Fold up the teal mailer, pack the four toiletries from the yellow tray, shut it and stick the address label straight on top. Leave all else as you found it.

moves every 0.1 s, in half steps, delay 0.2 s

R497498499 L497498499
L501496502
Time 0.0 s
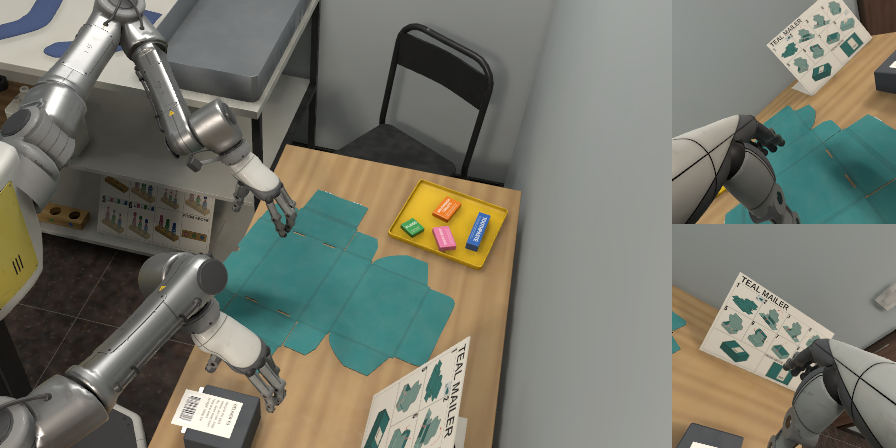C546 R477775424500600500590500455104t509490633i525612635m507613635r489613631e411717360 L474798538500600500411500545103t509510633i525388635m507387635r489387631e395725615

L510494510502498496500
L525490526504496492500e497514502
L545484545509494489500e496526505
L560478563513492487500e496536505
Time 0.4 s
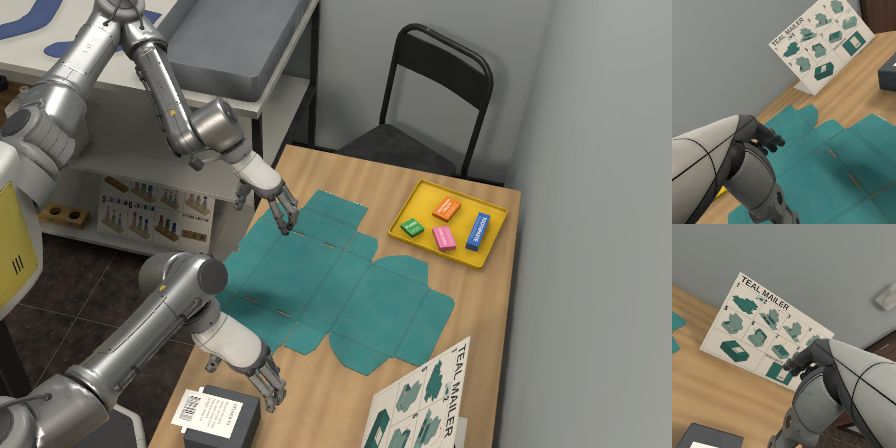C546 R477775424500600500590500455104t509490633i525612635m507613635r489613631e411717360 L478797541502600501410501544103t509510633i525388635m507387635r489387631e395726615

L570472578513488484500e498544501
L576470594516486484500e499558503
L578470607517484486500e504570499
L572476613514482488500e505576497
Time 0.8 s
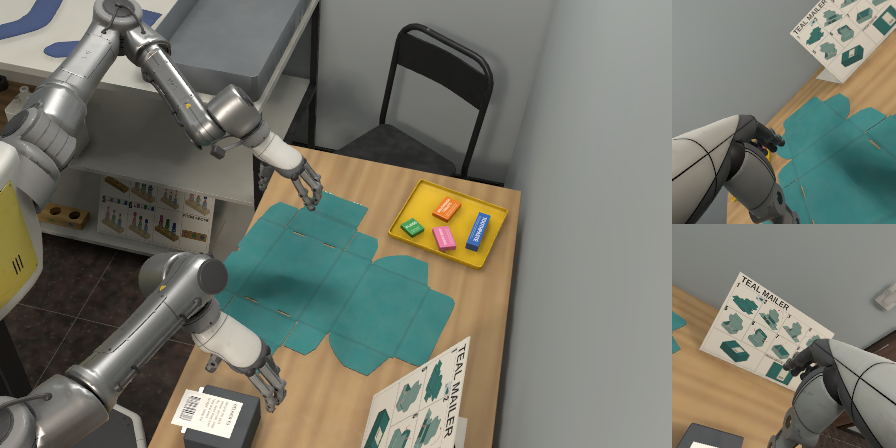C546 R477775425500600500590500455104t509490633i525612635m507613635r489613631e411717360 L493792558511599512407506537103t509510633i525388635m507387635r489387631e393736616

L566484615512482492500e512584492
L557496612511484498500e523594484
L550510602508488504500e535596476
L541526586504492509500e544594468
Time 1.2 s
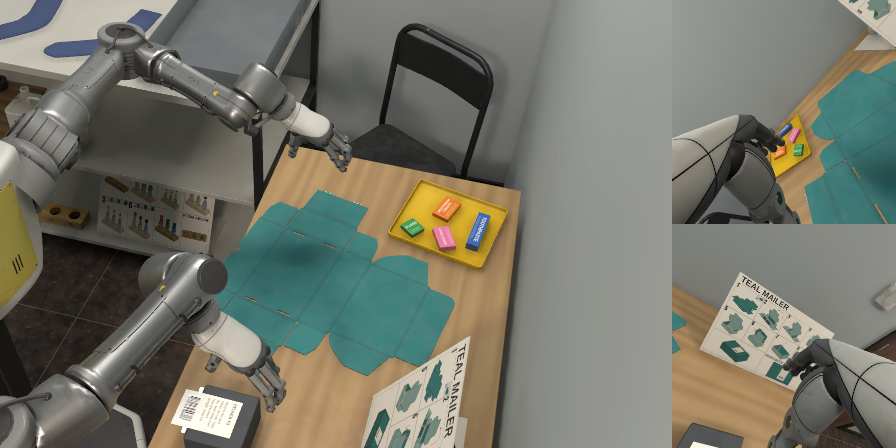C546 R477775425500600500590500455104t509490633i525612635m507613635r489613631e411717360 L507789583514597521404508526103t509510633i525388635m507387635r489387631e395754614

L536540563499496513500e552592460
L531550539494502516500e559586452
L528556517491508516500e563578447
L527558494490512517500e564568444
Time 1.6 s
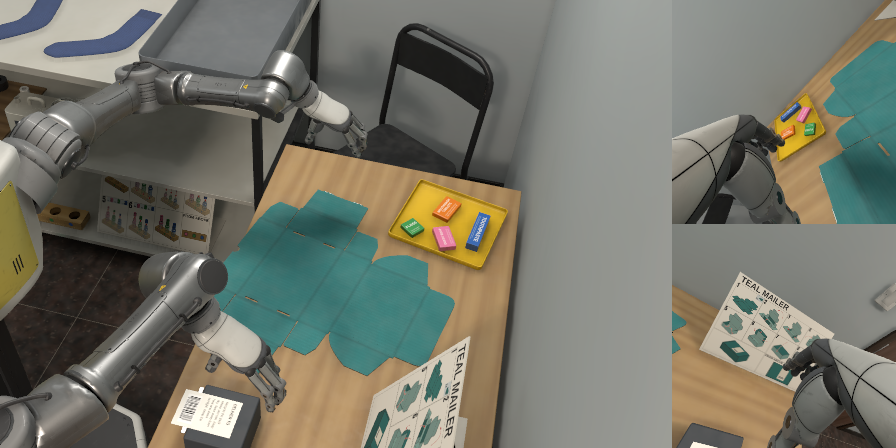C546 R477775425500600500590500455104t509490633i525612635m507613635r489613631e411717359 L515798597503598520403499523103t509510633i525388635m507387635r489387631e406773606

L524554479488514515500e564556444
L522546468487516513500e559544445
L519538463489516512500e553532450
L514530464491516508500e545522460
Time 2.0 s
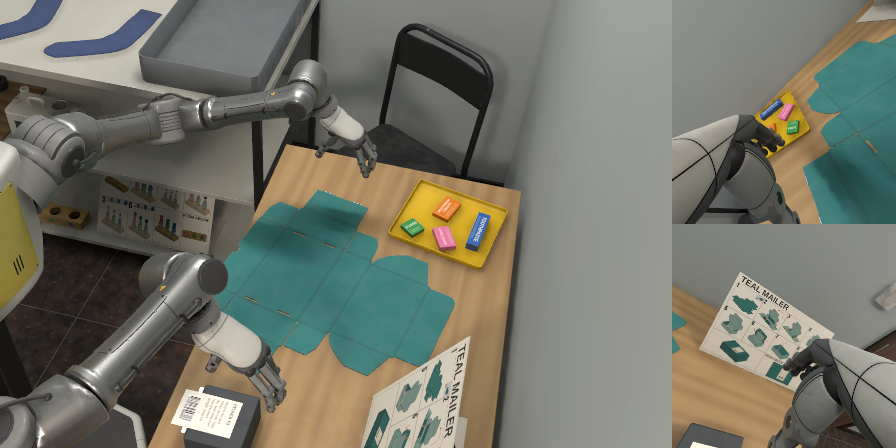C546 R477775424500600500590500455104t509490633i525612635m507613635r489613631e411717359 L521810594493599510406490534103t509510633i525388635m507387635r489387631e419785595

L511520470493512505500e532516469
L505510479495508503500e523508480
Le514504488
hold
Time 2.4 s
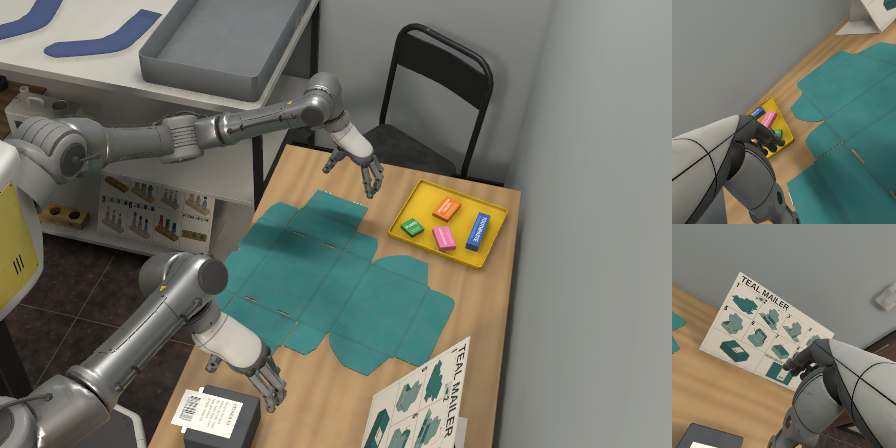C546 R477775424500600500590500455104t509490633i525612635m507613635r489613631e411717359 L524816587489599505411488543103t509510633i525388635m507387635r489387631e425789589

hold
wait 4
L496494498
hold
hold
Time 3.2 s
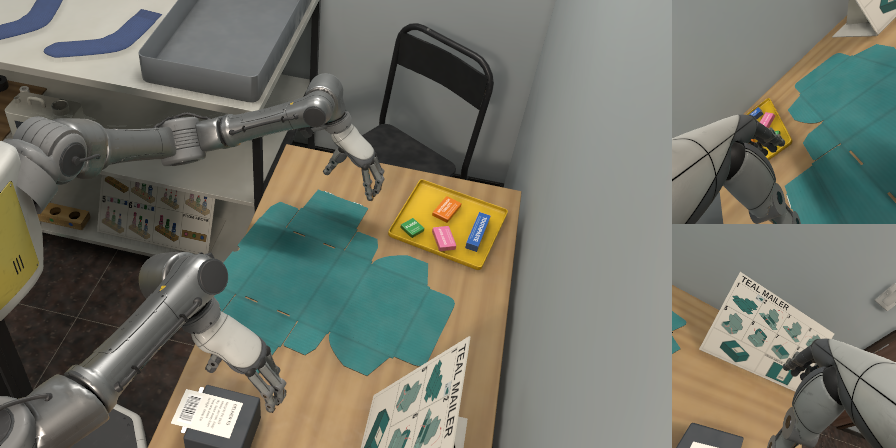C546 R477775424500600500590500455104t509490633i525612635m507613635r489613631e411717359 L524816587489599505411488543103t509510633i525388635m507387635r489387631e426789588

hold
R496498498
hold
R497498495 L498496497 B499501500
R498498494 L498496494
R497498495 L499498491 B499502501
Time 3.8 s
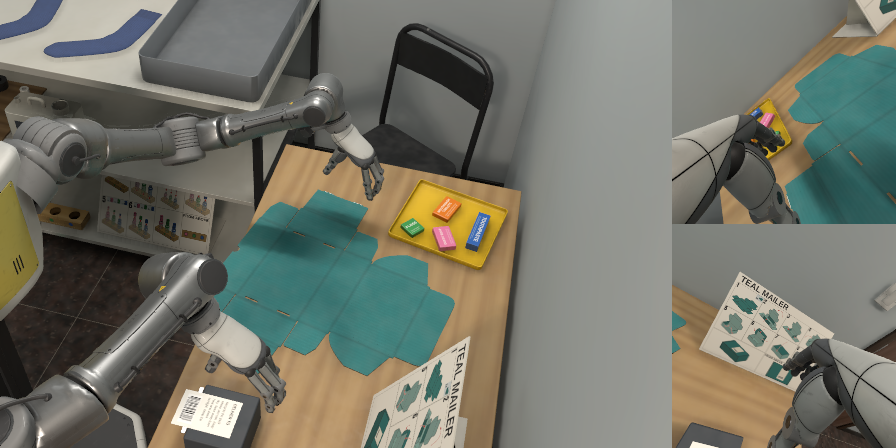C546 R477775424500600500590500455104t509490633i525612635m507613635r489613631e411717359 L523815587489599505411488543103t509510633i525388635m507387635r489387631e426789588

R497498492 L498498489 B498503502
R498500489 L499498488 B498503501
R497498488 L499498488 B498503501
R495498486 L502496484 B497504502
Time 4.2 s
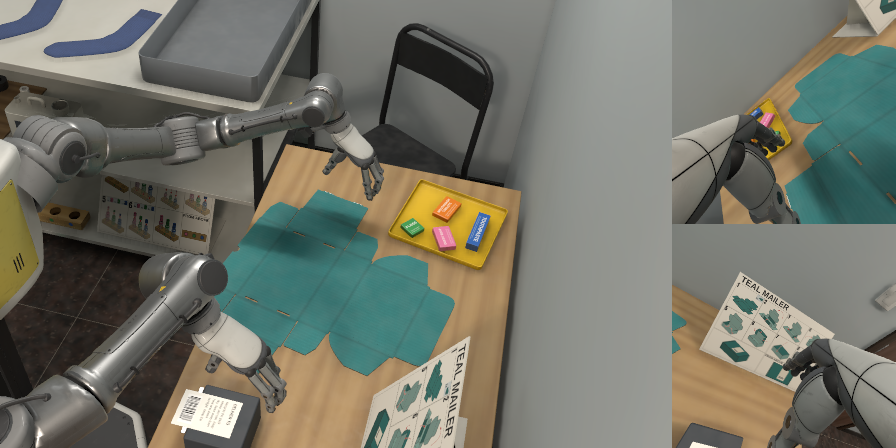C546 R477775424500600500590500456104t509490633i525612635m507613635r489613631e410717360 L523815587489599505411488543103t509510633i525388635m507387635r489387631e425790589

R496498483500502500500 L502496482500502500500 B497505502
R497498485 L502498484 B497505502
R498498482 L502498482 B496506502
R498500479 L503498479 B495506502
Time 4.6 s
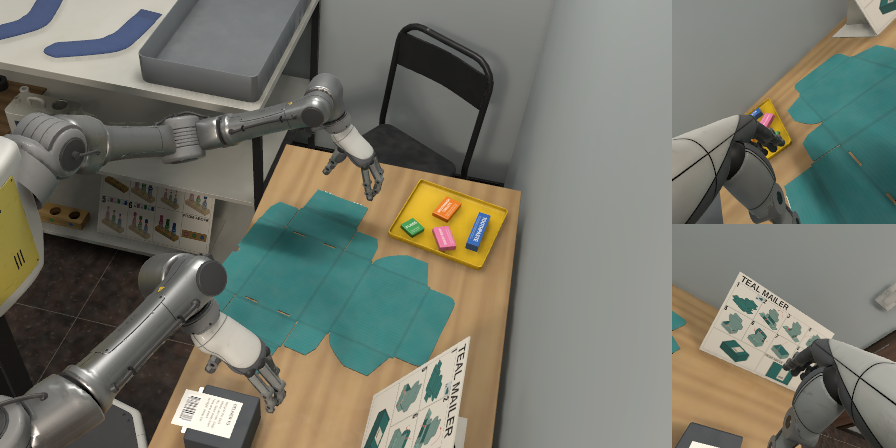C546 R477775424500600500590500455104t509490633i525612635m507613635r489613631e409717360 L523815587489599505411487543103t509510633i525388635m507387635r489387631e426790591

R495498479 L501496477 B496507502
R496496476500502500500 L502496474 B496507503
R498498475 L505496472500502500500 B495508503
R498500475 L505498472 B494508503
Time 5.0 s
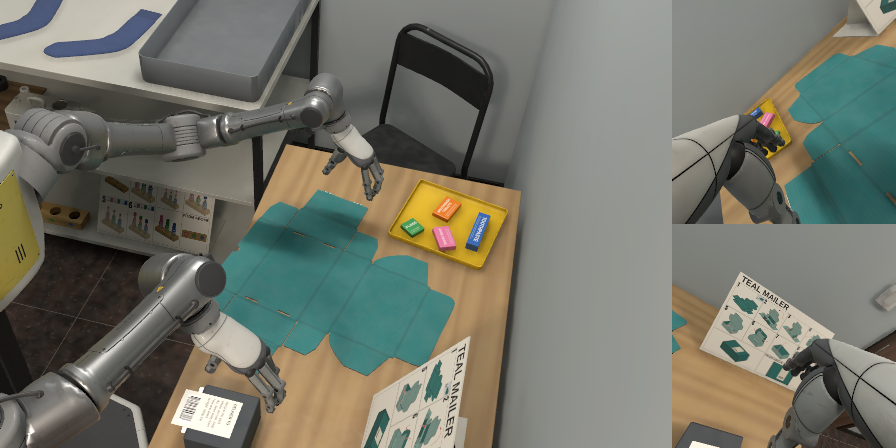C546 R477775424500600500590500456104t509490633i525612635m507613635r489613631e407717361 L523815587489599505410487543103t509510633i525388635m507387635r489387631e426791594

R496498473 L503498472499502498500 B494508503
R495496472501502497500 L503498472 B494509504
R497498471 L505496468 B494509504
R499498470500502500500 L506496467500502500500 B494510504
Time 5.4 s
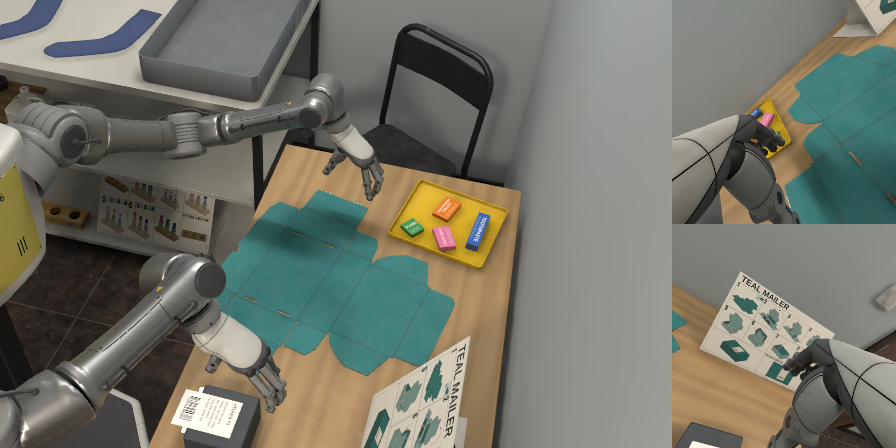C546 R477775424500600500590500456104t509490633i525612635m507613635r489613631e405717363 L523815587489599505410488543103t509510633i525388635m507387635r489387631e425792597

R499500467 L507498464 B493510504
R496498466500502500500 L507498464500502500500 B493511504
R496498466 L506498462 B493511504
R496498466500502500500 L506494462 B492511504
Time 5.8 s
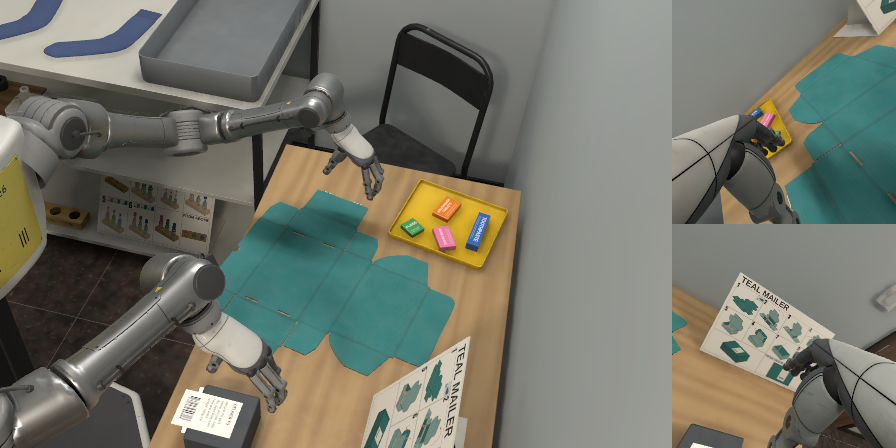C546 R477775424500600500590500456104t509490633i525612635m507613635r489613631e402718365 L523816587489599505411488543103t509510633i525388635m507387635r489387631e426793601

R499498462 L507498461500502500500 B492511504
R496498462500502500500 L506496459 B492512505
R497498461 L507496457500502500500 B492512505
R497500461500502500500 L508498458 B491513505
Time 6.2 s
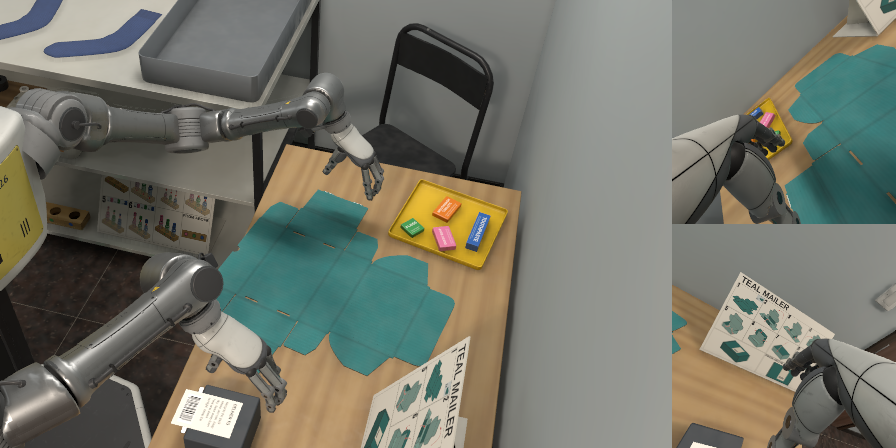C546 R477775424500600500590500456104t509490633i525612635m507613635r489613631e399718367 L523815587489599505410487543103t509510633i525388635m507387635r489387631e427794604

R496498459 L508498456499502498500 B491513505
R496496459499502498500 L507498457499502498500 B491513505
R496496459 L507496454 B491513505
R497500456500502500500 L509496453500502500500 B491514505
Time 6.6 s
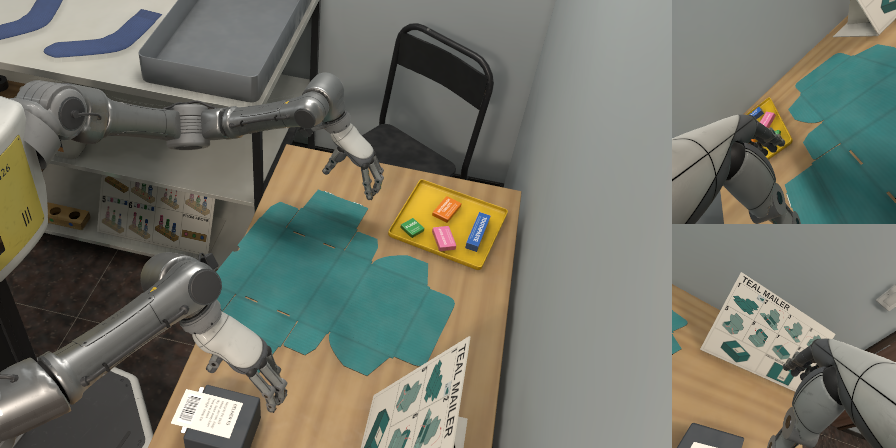C546 R477775425500600500590500456104t509490633i525612635m507613635r489613631e395718371 L523815588489599505410488543103t509510633i525388635m507387635r489387631e427795609

R498500455 L509498453500504500500 B491514505
R498498455500504500500 L509498453 B491514506
R497498456 L509498453 B490514506
R497498456 L511496452500502500500 B490514505
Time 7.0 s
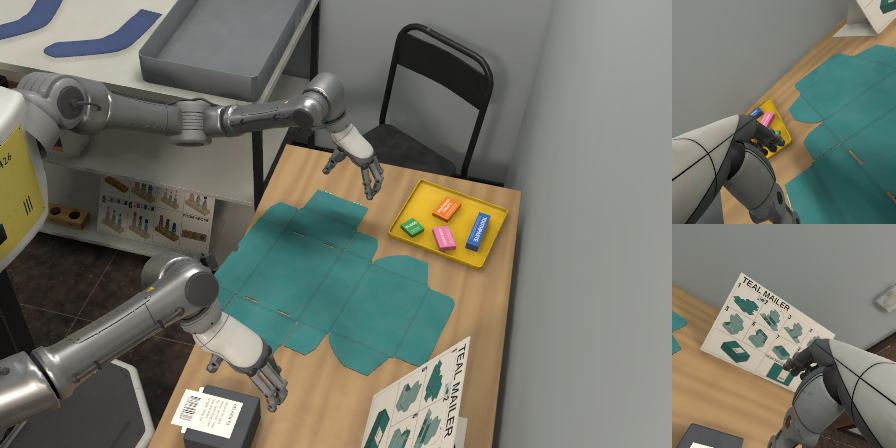C546 R477775425500600500590500456104t509490633i525612635m507613635r489613631e392719373 L523815588489599505411487543103t509510633i525388635m507387635r489387631e428795612

R496498455500502500500 L508496451 B490514505
R496498452 L510496450499502498500 B491514506
R497498453500502500500 L510498450499502498500 B490515506
R498498455 L510498450500502500500 B490515506
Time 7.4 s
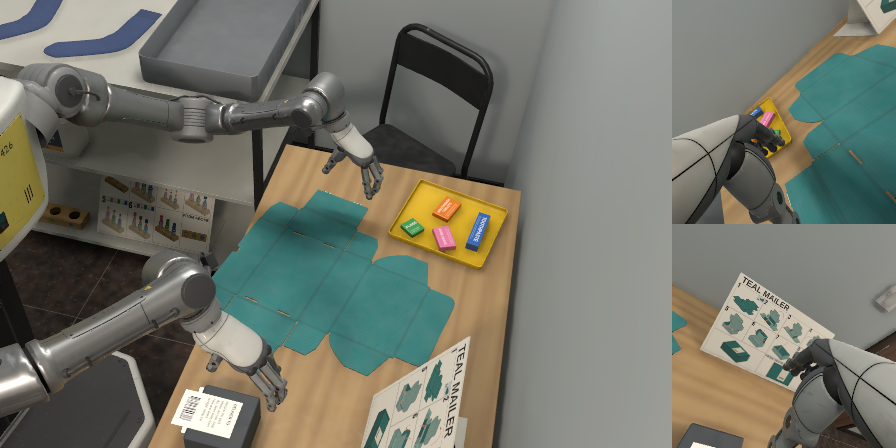C546 R477775425499600500590500456104t509490633i525612635m507613635r489613631e387719379 L523815588489599505410487542103t509510633i525388635m507387635r489387631e429796616

R497498456502502499500 L510498450500502500500 B490515506
R497496453501504497500 L510496450 B490515506
R496498452 L508496448500504500500 B490515505
R496500452500502500500 L510496450 B490515505
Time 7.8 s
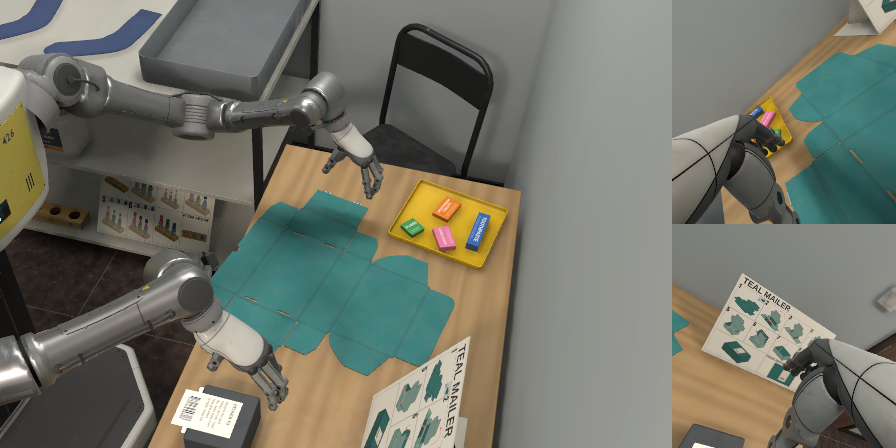C546 R478775425500600500590500456104t509490633i525612635m507613635r489613631e383720384 L523815588488599505410487542103t509510633i525388635m507387635r489387631e430796620

R497500453500502500500 L510496450501502497500 B490514506
R498498455500502500500 L510498450 B490514506
R497496453500502500500 L510498450500502500500 B490515506
R497498453500502500500 L510496450500502500500 B490515505
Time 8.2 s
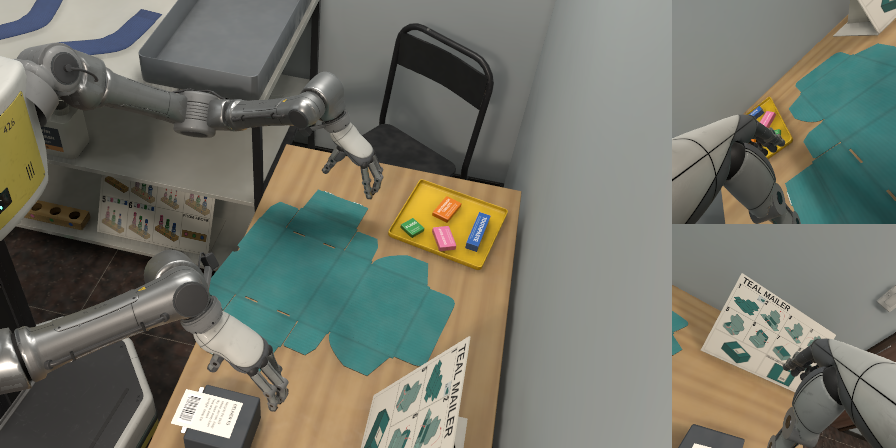C546 R478775425500600500590500456104t509490633i525612635m507613635r489613631e380720389 L523815588489599505410488542103t509510633i525388635m507387635r489387631e430796623

R497498456500504500500 L511498452499502498500 B490515505
R497498456 L511498452499504498500 B491514506
R497498456499502498500 L509496453 B491514506
R500498457499502498500 L509498453500502500500 B491514506
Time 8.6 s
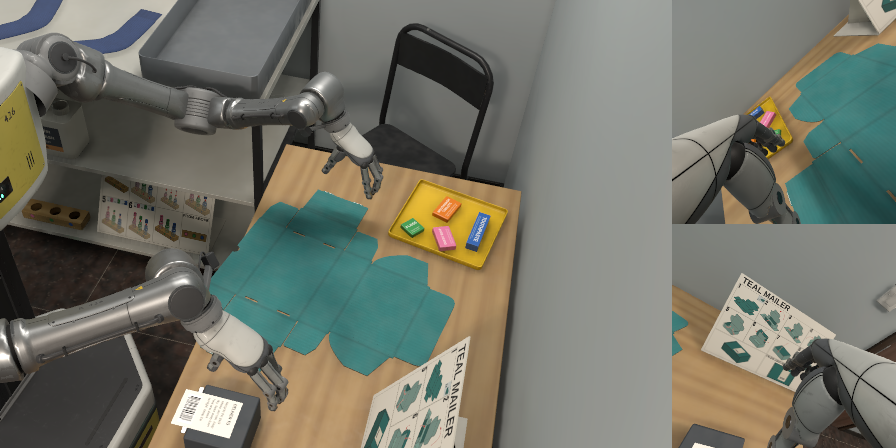C546 R477775425499600501590501456104t509490633i525612635m507613635r489613631e377721394 L523815588489599505410488542103t509510633i525388635m507387635r489387631e431796625

R498500455 L509498453 B490514505
R496498459500502500500 L508498456500502500500 B490514505
R496498459 L508498456 B491514505
R497498461500502500500 L508496456500502500500 B491513505
